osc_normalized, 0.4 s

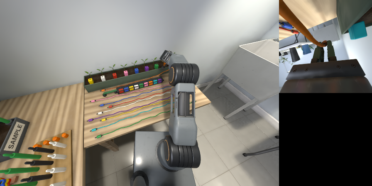R 678 -156 110, 25 -76 -60, 97 22 13, 13. Base. Head 1 53. Camera 14 168 603, 60 1 -80, 2 -100 0

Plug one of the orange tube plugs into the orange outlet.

[-0.112, 0.184, 0.440, 0.323, -0.159, -0.274, 1.00, 0.000, 0.000, 0.000, 0.000, 0.000]
